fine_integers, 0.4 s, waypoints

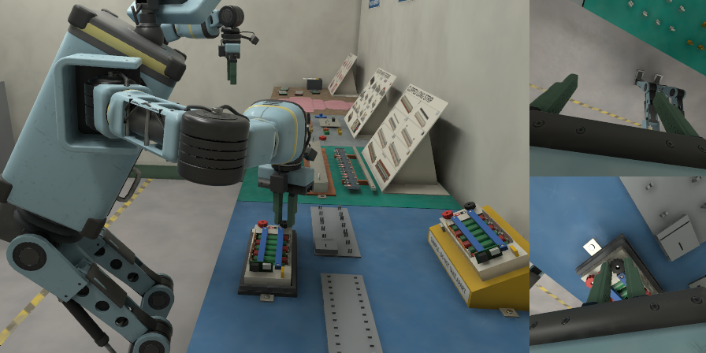R 414 -275 852, 0 0 -100, 80 -60 0, 20. L 365 446 1072, 0 0 -100, 0 -100 0, 110. Base. Camera 220 -1155 1257, 16 93 -32, 99 -16 2
41373,-27520,85175,28083,14013,12,1960,36488,44615,107152,-31408,0,16,11000,0,0,0

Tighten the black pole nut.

41366,-27519,85275,31368,843,124,1367,36490,44625,107112,-31408,-1,21,11000,-3,-15,-1
